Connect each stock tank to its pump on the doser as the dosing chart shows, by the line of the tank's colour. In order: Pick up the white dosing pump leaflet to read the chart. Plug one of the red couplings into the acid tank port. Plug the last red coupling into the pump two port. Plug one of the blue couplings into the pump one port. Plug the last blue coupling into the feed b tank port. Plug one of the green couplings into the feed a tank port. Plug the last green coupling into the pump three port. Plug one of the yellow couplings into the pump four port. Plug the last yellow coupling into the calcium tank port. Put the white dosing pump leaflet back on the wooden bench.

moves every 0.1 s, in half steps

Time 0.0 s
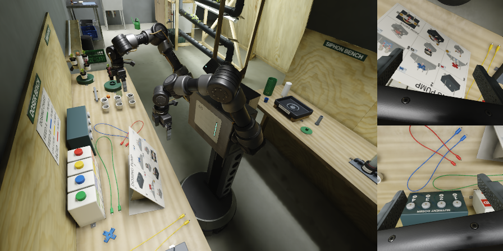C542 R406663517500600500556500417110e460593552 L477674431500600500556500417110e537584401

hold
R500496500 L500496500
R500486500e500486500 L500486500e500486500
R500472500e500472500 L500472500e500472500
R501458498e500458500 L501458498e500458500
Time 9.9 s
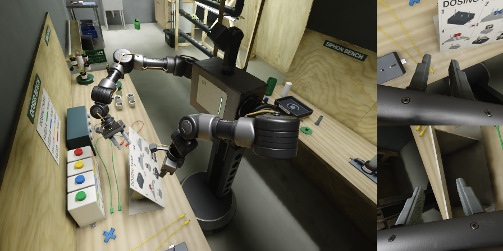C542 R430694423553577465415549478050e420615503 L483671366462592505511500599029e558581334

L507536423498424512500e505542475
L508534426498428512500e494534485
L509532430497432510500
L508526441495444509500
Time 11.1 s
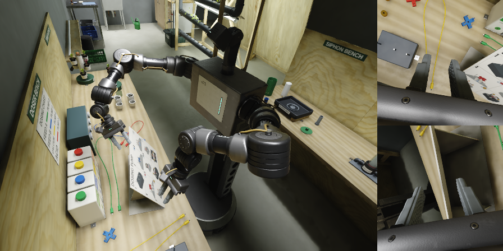C542 R429694423553577465415549478050e420615503 L486681345460588473444500583029e555591330

L500500500
hold
R504504498
R509512495
R516522490
R523532485
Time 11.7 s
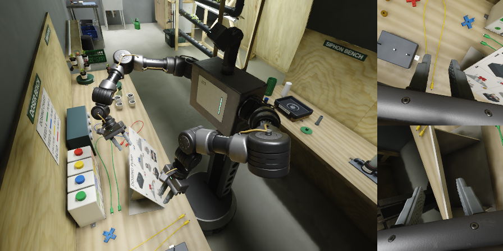C542 R431696422553577465415549478050e420616503 L486681345460588473444500583029e555591330

R530542480500502500500
R534548479
R531542479
R525534482498502499500
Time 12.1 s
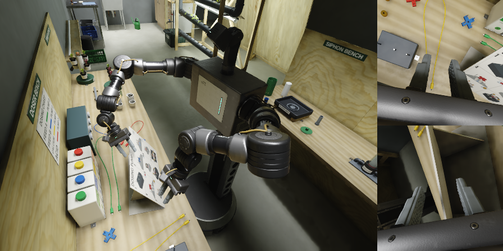C542 R437705418553577465415549479050e420622499 L486681345460588473444500583029e555591330

R517522489
R509514495
R504506498
hold
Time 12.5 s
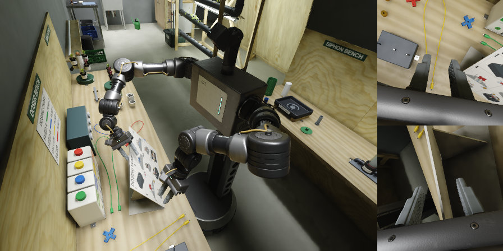C542 R439708416553577464415549480050e420625498 L486681345460588473444500583029e555591330

hold
R500500500500500500496
hold
hold
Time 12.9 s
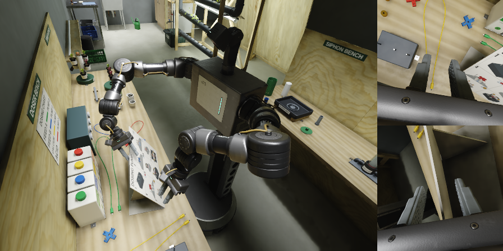C542 R439708416553577464415549480046e420625498 L486681345460588473444500583029e555591330

R500500500500500500496
hold
R500500500500500500496
hold
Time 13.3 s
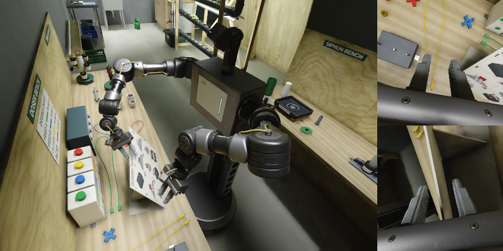C542 R439708416553577464415549480038e420625498 L486681345460588473444500583029e555591330

R499498502500500500496
hold
R500500500500500500496
hold
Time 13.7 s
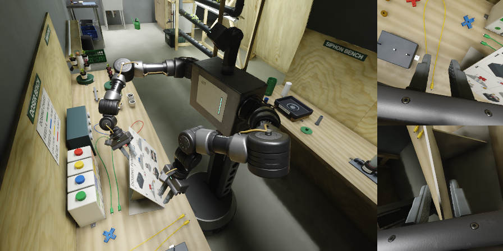C542 R439708416553577464415549480030e420625498 L486681345460588473444500583029e555591330

R500500500500500500496
hold
R500498500500500500496
R502500501
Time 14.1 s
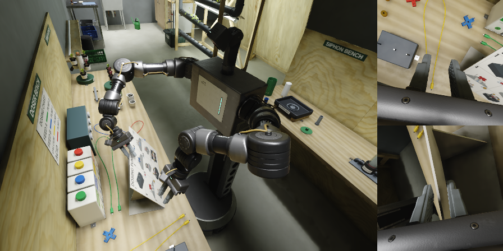C542 R439708416553577464415549480022e420625498 L486681345460588473444500583029e555591330

R502500501500500500496
hold
R500500500500500500496
hold
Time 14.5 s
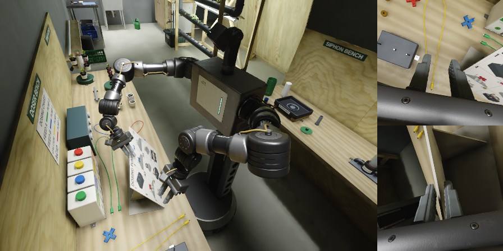C542 R439708416553577464415549480014e420625498 L486681345460588473444500583029e555591330

R500500500500500500496
hold
R500500500500500500497
hold
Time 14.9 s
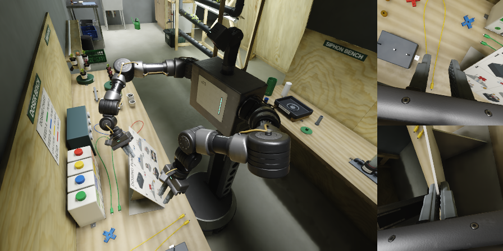C542 R439708416553577464415549480004e420625498 L486681345460588473444500583029e555591330

R500500500500500500497
hold
R500500500
hold
hold
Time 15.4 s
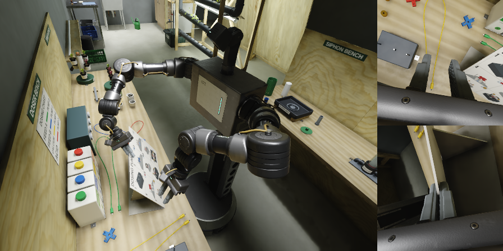C542 R439708416554576464416550480003e420625498 L486681345460588473444500583029e555591330

R500494500502500501506
R502486501
R507478504502498501500
R516472506500496500500
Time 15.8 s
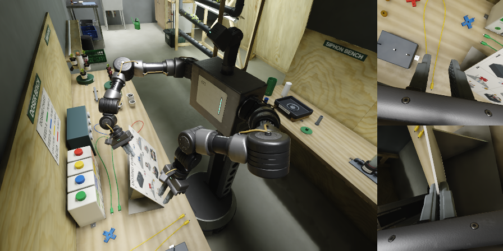C542 R440706417553577465415549479003e420624498 L486681345460588473444500583029e555591330

R531472513498492499500
R544476519498490499500
R558486525500488497500
R563494527500486497500e497486510
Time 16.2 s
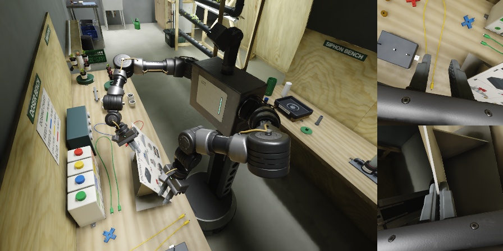C542 R449702420555577468417549473003e420621501 L486681345460588473444500583029e555591330

R563502527501486498500e499492504
R556506524501488498500
R541514516501490498500
R528516510
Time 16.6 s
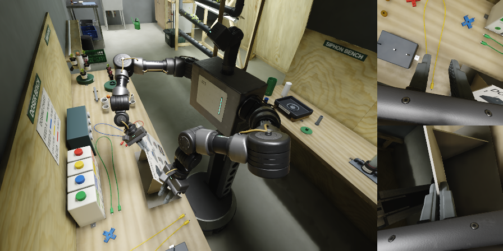C542 R458704424558577473419549467003e420621502 L486681345460588473444500583029e555591329

R513520506
R505520504
R500516503
R500510500
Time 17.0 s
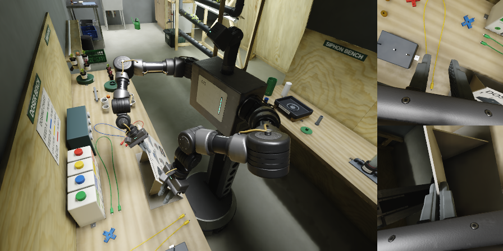C542 R459708425558577473420549467003e419623501 L486681345460588473444500583029e555591329

R500504500
hold
hold
R502504501500500503540
R502504501500500503540
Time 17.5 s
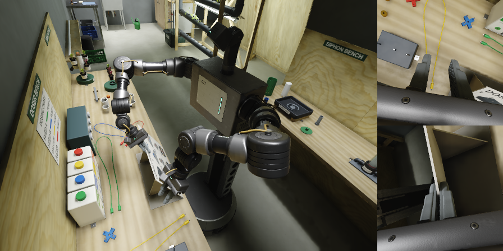C542 R459708424558577473420550467003e419624501 L486681345460588473444500583029e555591329

R502504501500500503540
R501500498500500500537
R500498500500500500500
hold
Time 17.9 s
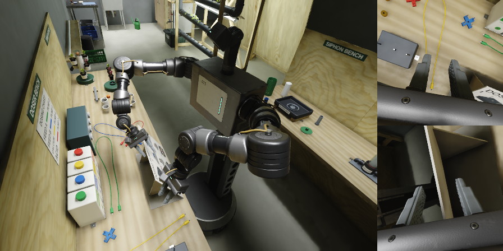C542 R459708424558577473420549467050e420624501 L486681345460588473444500583029e555591329

hold
R496494502
R489486504
R481474507
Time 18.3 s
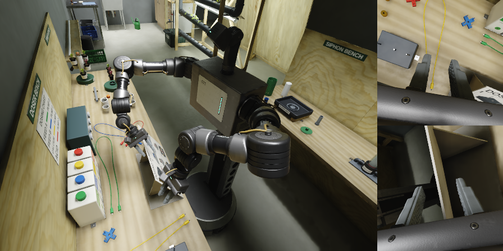C542 R459707425558577473419549467050e419623501 L486681345460588473444500583029e555591329

R474462512
R466446516
R460432519499502502479
R458428519499510504500
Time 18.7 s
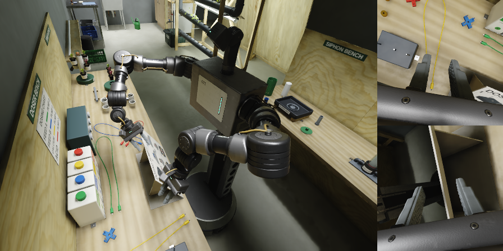C542 R452698428557577473419549467049e419616506 L486681345460588473444500583029e555591329

R459432521498520506500
R456442521497532510500
R453456525496544517500e503470583
R444472529498558522500e505476590
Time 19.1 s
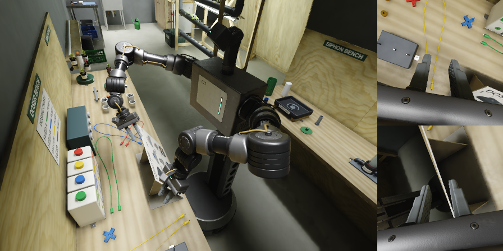C542 R444686432545580461411542483029e419610520 L486681345460588473444500583029e555591329

R438482534498568524500
R432488537501572527500
R431490541502572528500
R431490541507572526500
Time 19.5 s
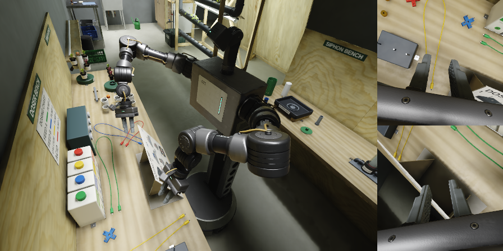C542 R431684439509585448407526526029e421607534 L486681345460588473444500583029e555591329

R431490544509572526500e510460498
R434490544513570524500
R440492544516566521500
R451494537516556516500
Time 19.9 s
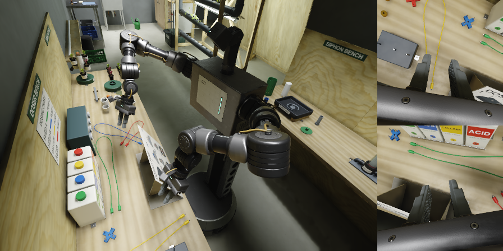C542 R419682448474587459426509567029e422599532 L486681345460588473444500583029e555591329

R460494532512544513500
R474496522509530508500
R486498514506518505500
R494500508
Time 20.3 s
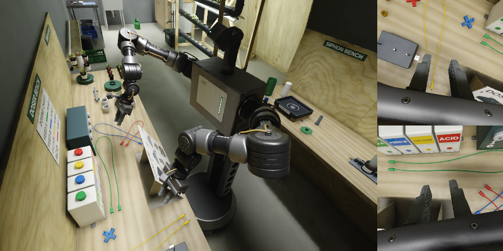C542 R413681452460587472443501582029e423594524 L486681345460588473444500583029e555591329

hold
R500500500
hold
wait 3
B500500503
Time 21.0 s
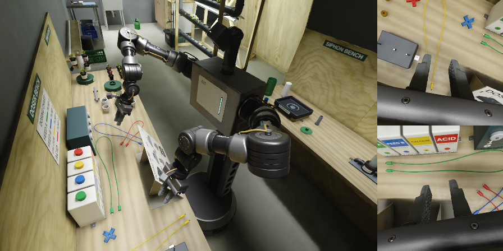C542 R413681453460587473444500583029e423594524 L486681345460588473444500583029e555591329

B500500509
B500500517
B500500524
R503498497 L503500497 B500500531
